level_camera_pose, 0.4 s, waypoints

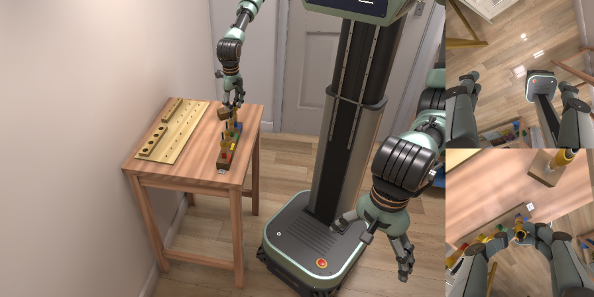R 2 714 1101, 4 100 2, 64 -4 77, 13, tips 0 -16 145, 12 13 146, -12 15 146. L 257 597 375, 0 100 0, -72 0 69, 126, tips 0 75 145, 12 -74 147, -12 -74 147. Base. Camera 850, -4 65 76, 100 6 0
R501679525504600502564496577013t500500500i500500500m500500500 L564649344500600500428500569126t500500500i500500500m500500500 B500500500

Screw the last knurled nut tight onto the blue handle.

R501684525504600502564496577000t500508497i500494498m500493497
